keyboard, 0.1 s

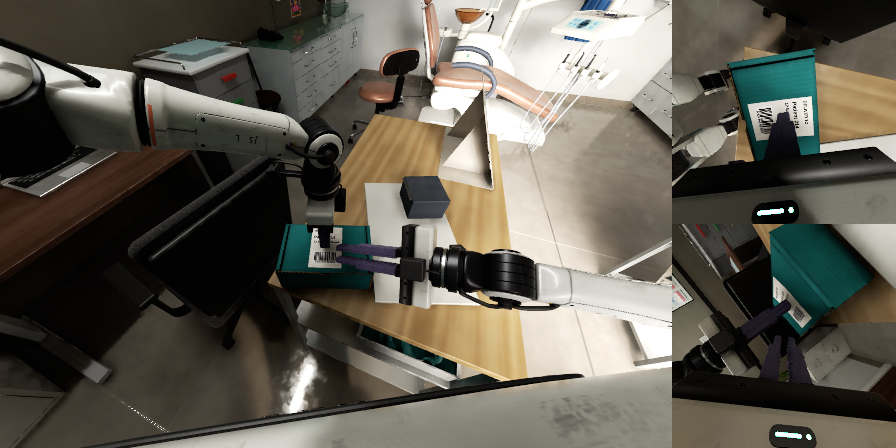R 16 378 243, -86 36 38, -2 70 -71, 12. L -26 439 315, 0 100 0, 3 0 100, 0. Base. Head -7 50. Camera 1331, 0 76 65, 100 0 0

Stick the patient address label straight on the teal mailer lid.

R> d11 r5 s1 L> r3
